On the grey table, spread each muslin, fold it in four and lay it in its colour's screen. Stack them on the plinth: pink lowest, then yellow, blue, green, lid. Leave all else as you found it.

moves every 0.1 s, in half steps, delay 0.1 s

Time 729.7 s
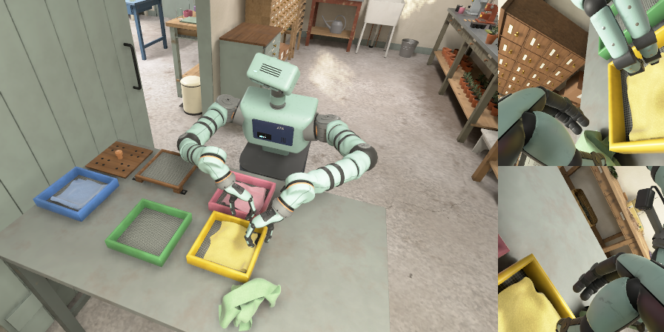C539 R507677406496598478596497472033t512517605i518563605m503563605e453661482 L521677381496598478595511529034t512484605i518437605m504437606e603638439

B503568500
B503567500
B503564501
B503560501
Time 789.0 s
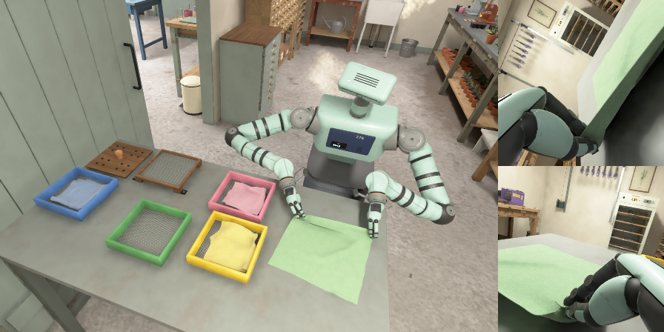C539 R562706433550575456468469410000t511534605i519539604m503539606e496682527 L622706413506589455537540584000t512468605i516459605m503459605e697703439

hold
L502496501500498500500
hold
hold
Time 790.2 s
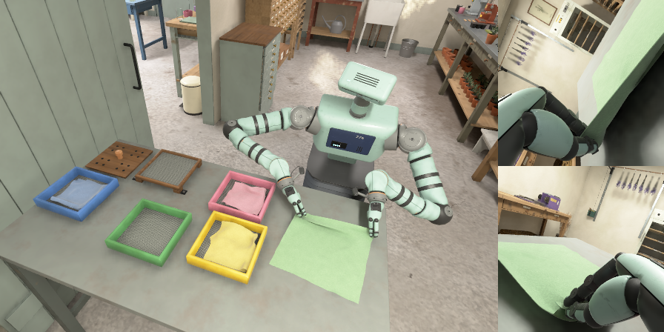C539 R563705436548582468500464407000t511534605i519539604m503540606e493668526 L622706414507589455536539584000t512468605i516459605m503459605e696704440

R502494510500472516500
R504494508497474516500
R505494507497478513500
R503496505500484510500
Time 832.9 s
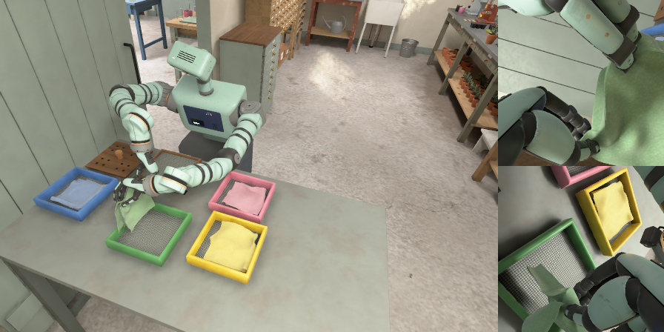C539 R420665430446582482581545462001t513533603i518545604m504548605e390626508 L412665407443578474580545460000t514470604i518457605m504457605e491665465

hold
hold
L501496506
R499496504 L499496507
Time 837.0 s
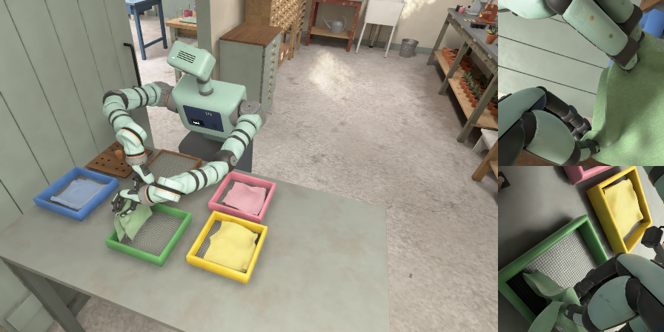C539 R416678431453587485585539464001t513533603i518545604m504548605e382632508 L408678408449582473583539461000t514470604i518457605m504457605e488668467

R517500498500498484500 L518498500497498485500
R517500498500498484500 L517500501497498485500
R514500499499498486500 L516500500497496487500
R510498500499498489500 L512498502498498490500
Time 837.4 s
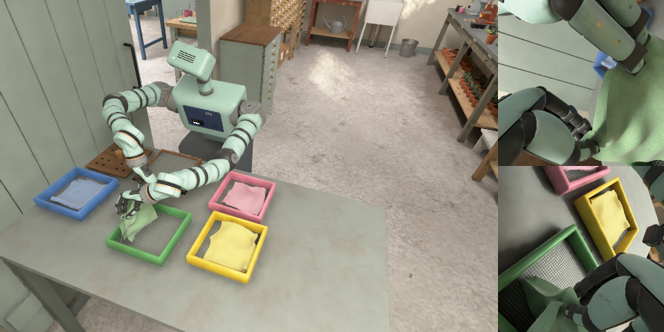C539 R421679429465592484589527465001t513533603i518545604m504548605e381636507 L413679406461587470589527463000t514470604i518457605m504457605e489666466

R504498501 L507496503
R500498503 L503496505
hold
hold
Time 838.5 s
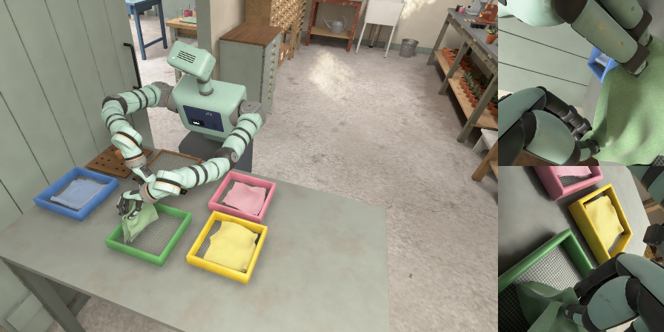C539 R421679429469593483591524465001t513533603i518545604m504548605e380636507 L413678406464588470590524463000t514470604i518457605m504457605e488664466

R488486508 L491480511
R485488509500500503500 L488480511500500503500
R482492509500500503500 L486484511
R480496509502500504500 L483492512500500503500
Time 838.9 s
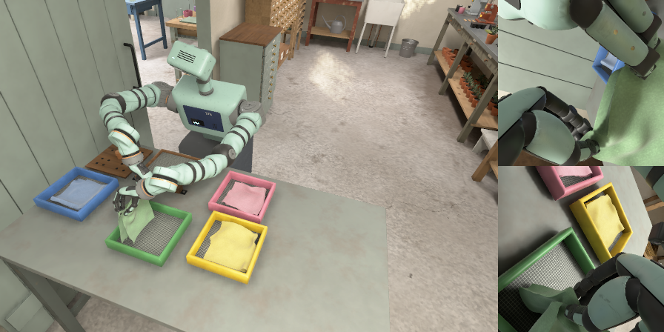C539 R419677430467593484590526465001t513533603i518545604m504548605e379635508 L411675407463588471589525463000t514470604i518457605m504457605e487661466

R478498511502500504500 L480496512502502504500
R478500511502502504500 L480498512501502506500
R478500511502502504500 L480498515
R482504509502500504500 L484500513500500503500
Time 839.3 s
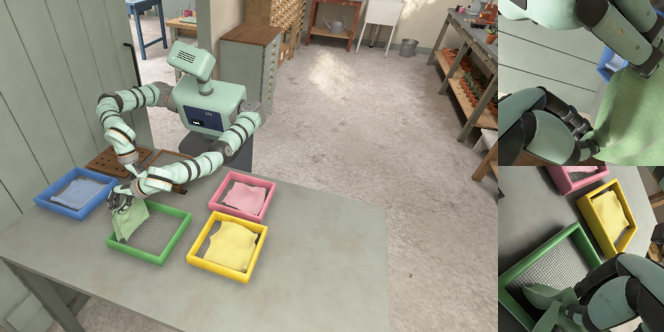C539 R414678432464592486589529464001t513533603i518545604m504548605e376635509 L405675408460587472588528462000t514470604i518457605m504457605e483659468

R487508507 L490502510500500503500
R493514505 L495506509500500503500
R499518504e501506498 L501510508
R502516504e504506495 L505510507
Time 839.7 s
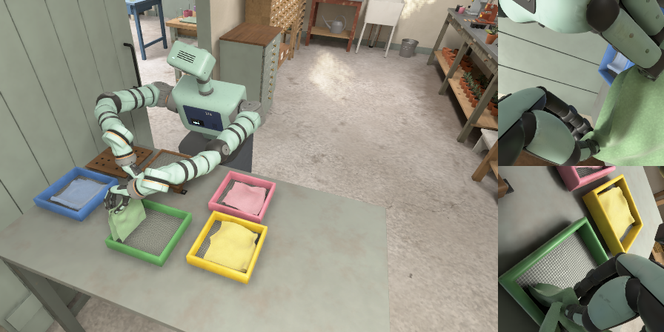C539 R411682432463592486589530465001t513533603i518545604m504548605e374636510 L403677409459587473588530463000t514470604i518457605m504457605e481659469

R500508503 L505506507
R500504503
hold
R502496504
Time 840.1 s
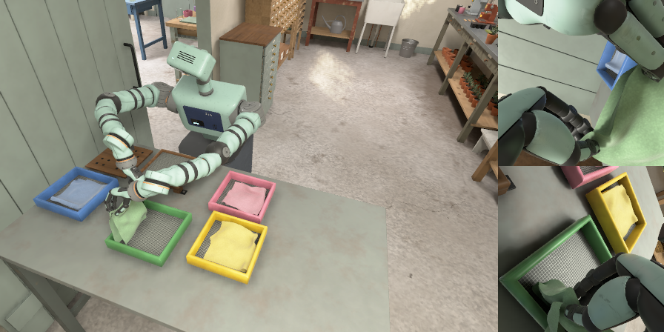C539 R411683432463592486589530465001t513533603i518545604m504548605e374636510 L403678409459587473588530463000t514470604i518457605m504457605e481660469

hold
hold
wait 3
L505496509
L507496511
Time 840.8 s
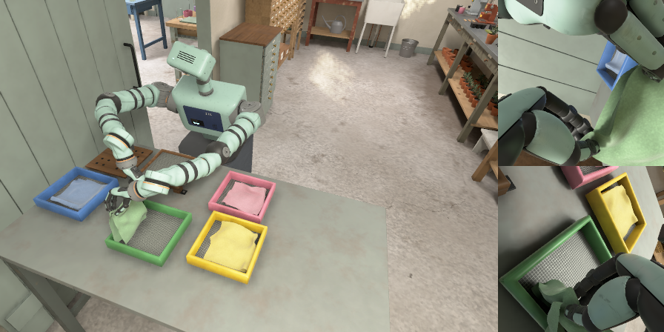C539 R411683432463592486589530465001t513533603i518545604m504548605e374636510 L403678409458587472588530463000t514470604i518457605m504457605e482661469

L507498508
hold
hold
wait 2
R507498501 L509498505
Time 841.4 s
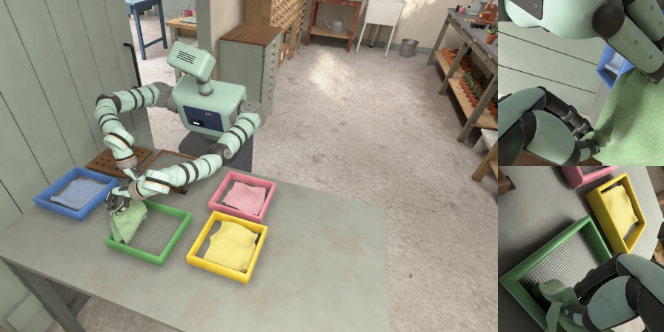C539 R411683432463592486589530465001t513533603i518545604m504548605e374636510 L403678409458587472588530463000t514470604i518457605m504457605e482662468

R513500497 L516500500500500497500
R519500495500500497500 L523502498
R522500495498500496500 L527502499500500497500
R525502495498500496500 L528502497499498494500
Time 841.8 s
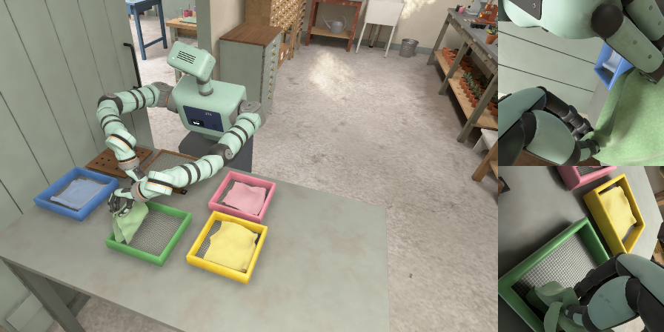C539 R415684431465593486589529465001t513533603i518545604m504548605e376637508 L407679408460587472588528462000t514470604i518457605m504457605e484663467

R525502495499500494500 L527502496499498494500
R525504495 L527504496501500496500
R525504495500500497500 L527506499501500496500
R523504493498500496500 L527506499498500496500
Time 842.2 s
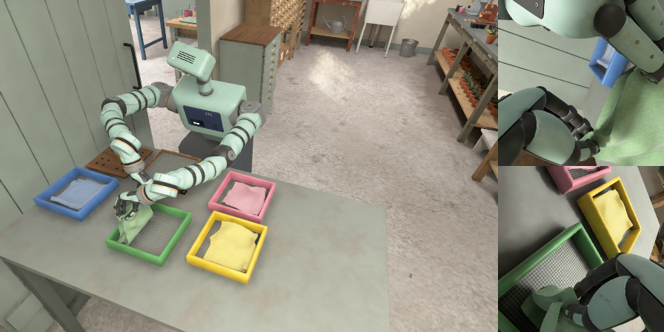C539 R420685429467593486590526465001t513533603i518545604m504548605e379639507 L412681406463589472589525463000t514470604i518457605m504457605e486663467

R523506493498500496500 L525506497498500496500
R522506495500500497500 L525506497
R521506496501500496500 L525508497501498496500
R524506496 L525508497
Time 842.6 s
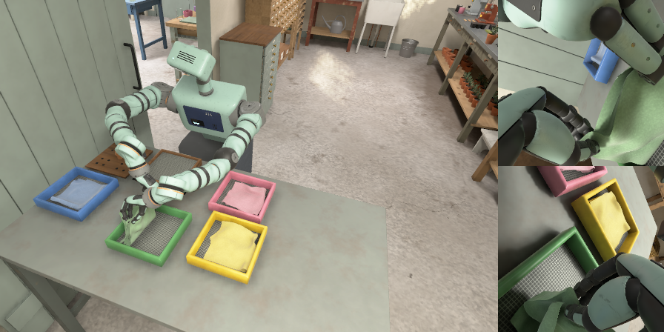C539 R425687427470595486591523465001t513533603i518545604m504548605e384641504 L418683404466590472590522464000t514470604i518457605m504457605e490665465

R522506495498500496500 L523506498500500497500
R517504498 L518504500500500497500
R511500499 L513502503
R504498501
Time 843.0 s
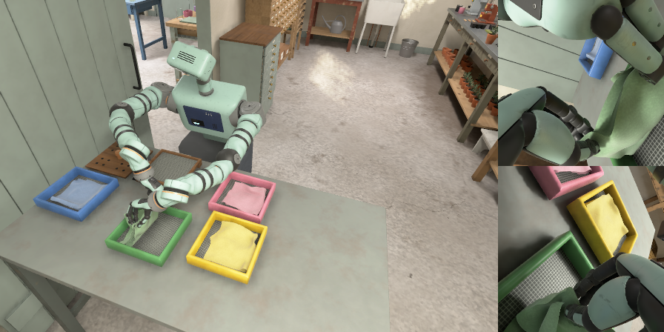C539 R429689425472595486591522465001t513533603i518545604m504548605e388643503 L421685402468590472591521464000t514470604i518457605m504457605e492666465

R502498504 L503498505
hold
hold
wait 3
L501496506
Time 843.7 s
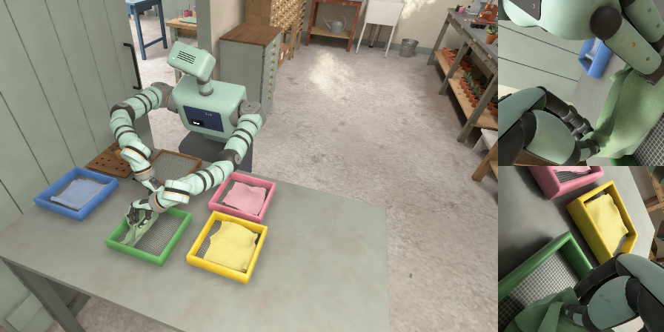C539 R430689425472595486591521465001t513533603i518545604m504548605e388643503 L422685402468591472591521464000t514470604i518457605m504457605e492666465

hold
hold
hold
R503498503498502499500 L505498504498500499500
R504500501495506496500 L506502502
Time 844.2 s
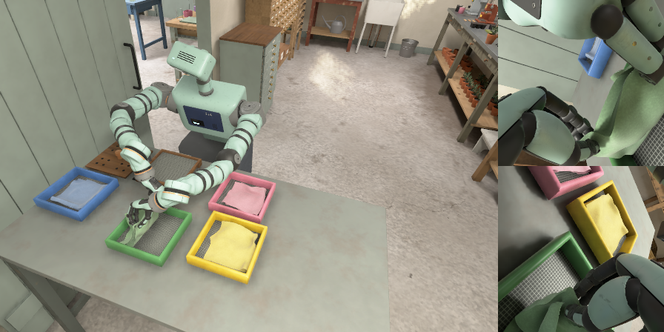C539 R430689425472595485591521464001t513533603i518545604m504548605e388643503 L422685402468591472591520464000t514470604i518457605m504457605e491666465

R506502499494510495500 L509504502498500499500
R510502498493514497500 L510506500
R510502498493516497500 L513506500497498497500
R510504498493514497500e504494501 L513506500
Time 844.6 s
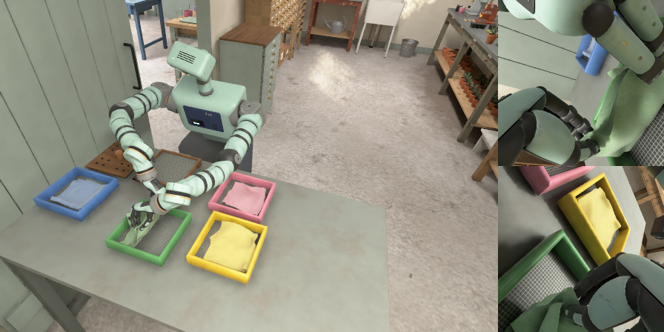C539 R431690424473595483588517456001t513533603i518545604m504548605e386643503 L423687401469591471591519464000t514470604i518457605m504457605e492666465

R510504498491514495500e503496500 L511506499497500500500
R510502498491514495500 L510504500496500499500
R510504498491514495500 L512506502
R510504498493514497500 L511506499
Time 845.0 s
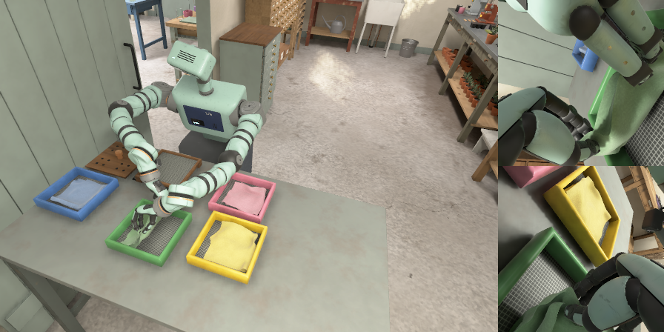C539 R434692422474595480582510444001t512533603i518545604m504548605e386641504 L426689399471590468592517464000t514470604i518457605m504457605e494668465

R508502499494512498500 L510504500498500499500
R506498502494506498500 L507502503
R503496503497502497500
hold
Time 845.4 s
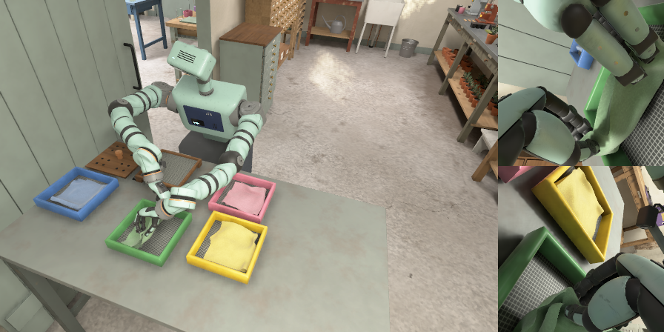C539 R435692421475594478579507439001t512533603i518545604m504548605e386640504 L427691398471590468592517464000t514470604i518457605m504457605e494668465

hold
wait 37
R502500504 L505500504
R504504501500502500500 L507504503
R508508499 L510508503498498499500
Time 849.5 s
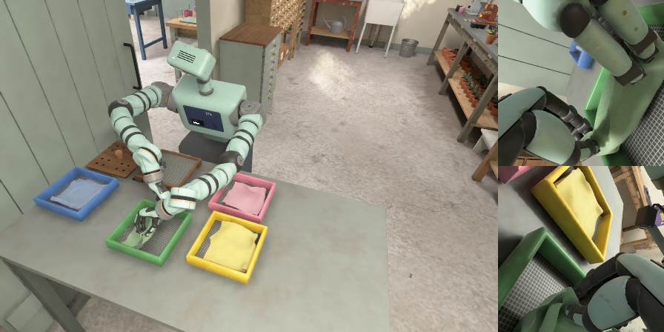C539 R435693421475594478579507439001t512533603i518545604m504548605e386640504 L427691398471590468592517464000t514470604i518457605m504457605e494668465

R510510500 L513512503
R510510500 L514512501
R511512499498500499500 L512512502
R511512499 L512512502
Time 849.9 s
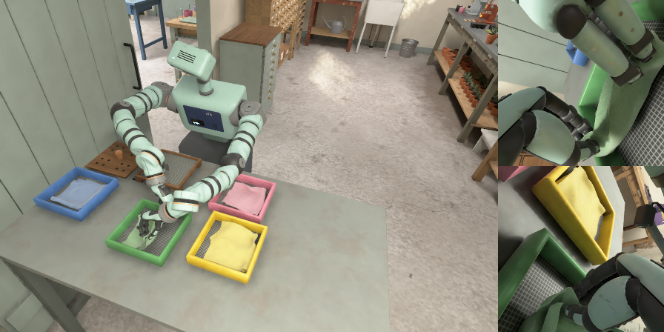C539 R438696420475594479579507439001t512533603i518545604m504548605e389643503 L430695397472590467592516464000t514470604i518457605m504457605e496671464

R510510500 L513512503498500499500
R510510500 L513512503
R512512502498500499500 L513514503498500499500
R509512502497500497500 L510514503498498496500
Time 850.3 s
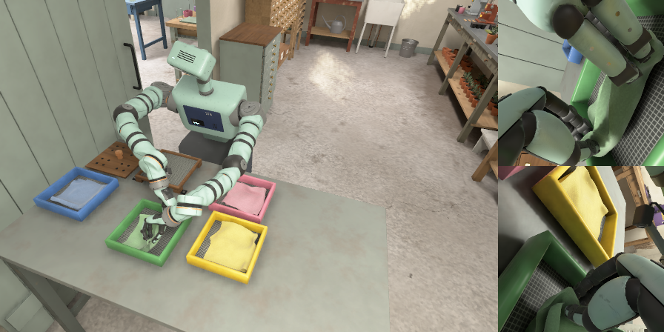C539 R440699419476595478579506439001t512533603i518545604m504548605e391644502 L432698396472590467592515464000t514470604i518457605m504457605e497672464

R507512501497500495500 L507514503497498495500
R507512501498500493500 L509514505497498495500
R507512503498500493500 L510514503498498493500
R507508503497500495500 L507508503
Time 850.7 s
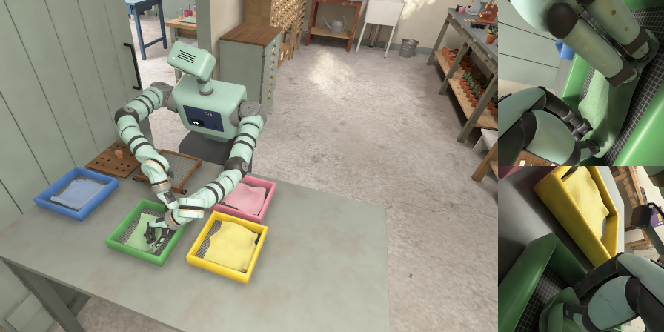C539 R442702419479595477579503439001t512533603i518545604m504548605e391647502 L434702396476590465593511465000t514470604i518457605m504457605e499675465

R503504503498500496500 L505504504498500496500
hold
hold
hold
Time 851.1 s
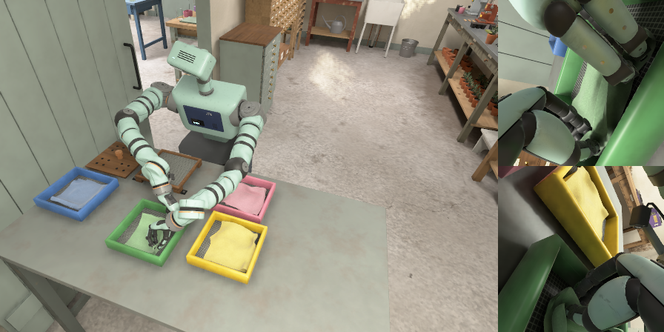C539 R443704419482595476579500439001t512533603i518545604m504548605e391649502 L435704395479591464593508465000t514470604i518457605m504457605e499675465

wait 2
Rt502508497i499495498m500498498 Lt500489496i499507497m500502498
Rt501501500i500502500m500502500 Lt500496499i499499500m499496500
Rt501492501i500509501m500507500 Lt499504500i499490500m499490500
Rt500489501i500511501m500508501 Lt499507501i499487501m499488501
Rt500489501i500509501 Lt499508501i500488500
Rt500494500 Li500493500
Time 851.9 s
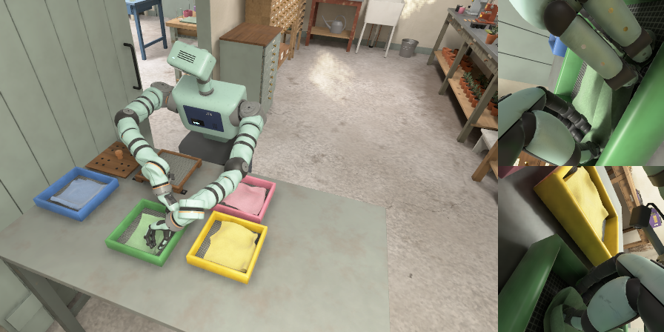C539 R443704419482595476579500439016t513526604i517554605m504555605e391649502 L435704395479591464593508465014t513474604i517448605m503447605e499675465

Rt500498500 Lt500502500i500498500
R502496504
Rm500501500
hold
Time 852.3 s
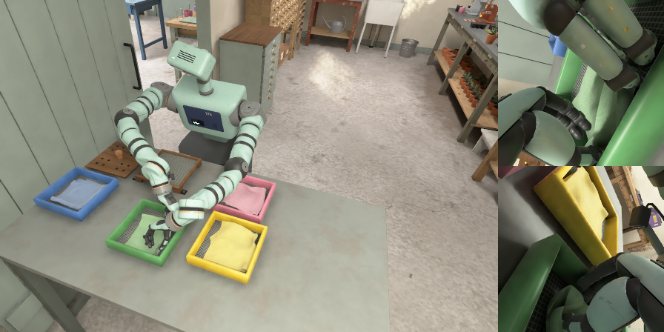C539 R443704419482595476579500439022t513522604i517557605m504556605e391649502 L435704395479591464593508465020t513477605i518444606m503444605e499675465

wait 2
R499490504498498499500 L501490508
R501484506i501500500 L501482508502500501500
R499476507 L501476508
R498470509 L501472508
